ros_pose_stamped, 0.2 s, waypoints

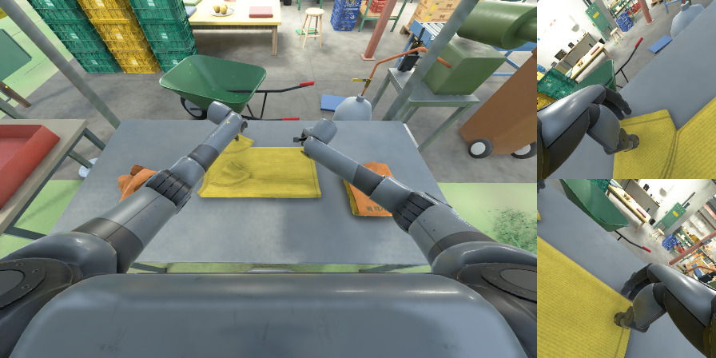R 675 -170 31, 1 0 -100, 100 0 1, 35, tips 17 21 124, 26 72 125, 6 73 124, -15 72 121. L 754 143 37, 1 1 -100, -99 15 -1, 40, tips 17 -19 123, 26 -75 125, 6 -75 125, -15 -75 121. Base. Head 0 58. Camera 119 0 649, 53 0 -85, 0 -100 0
right_pose: {position: {x: 0.6747, y: -0.1704, z: 0.0311}, orientation: {x: 0.709, y: 0.705, z: 0.001, w: 0.005}}
right_gripper: {position: 0.0351}
right_thumb: {thumb_x: 0.0171, thumb_y: 0.0206, thumb_z: 0.1238}
right_index: {index_x: 0.0258, index_y: 0.0720, index_z: 0.1245}
right_middle: {middle_x: 0.0056, middle_y: 0.0725, middle_z: 0.1245}
right_ring: {ring_x: -0.0149, ring_y: 0.0725, ring_z: 0.1209}
left_pose: {position: {x: 0.7538, y: 0.1432, z: 0.0370}, orientation: {x: -0.653, y: 0.757, z: 0.002, w: 0.007}}
left_gripper: {position: 0.0398}
left_thumb: {thumb_x: 0.0170, thumb_y: -0.0188, thumb_z: 0.1235}
left_index: {index_x: 0.0261, index_y: -0.0750, index_z: 0.1246}
left_middle: {middle_x: 0.0056, middle_y: -0.0751, middle_z: 0.1246}
left_ring: {ring_x: -0.0151, ring_y: -0.0754, ring_z: 0.1214}
base: {forward: 0.0000, left: 0.0000, turn_left: 0.000}
head: {pan: -0.001, tilt: 1.013}

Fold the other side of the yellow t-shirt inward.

right_pose: {position: {x: 0.6749, y: -0.1702, z: 0.0216}, orientation: {x: 0.709, y: 0.705, z: 0.002, w: 0.005}}
right_gripper: {position: 0.0347}
right_thumb: {thumb_x: 0.0163, thumb_y: 0.0210, thumb_z: 0.1230}
right_index: {index_x: 0.0255, index_y: 0.0721, index_z: 0.1245}
right_middle: {middle_x: 0.0056, middle_y: 0.0722, middle_z: 0.1244}
right_ring: {ring_x: -0.0146, ring_y: 0.0726, ring_z: 0.1209}
left_pose: {position: {x: 0.7538, y: 0.1418, z: 0.0247}, orientation: {x: -0.643, y: 0.766, z: 0.000, w: 0.005}}
left_gripper: {position: 0.0396}
left_thumb: {thumb_x: 0.0170, thumb_y: -0.0185, thumb_z: 0.1235}
left_index: {index_x: 0.0265, index_y: -0.0750, index_z: 0.1245}
left_middle: {middle_x: 0.0056, middle_y: -0.0752, middle_z: 0.1245}
left_ring: {ring_x: -0.0156, ring_y: -0.0754, ring_z: 0.1214}
head: {pan: -0.004, tilt: 1.013}
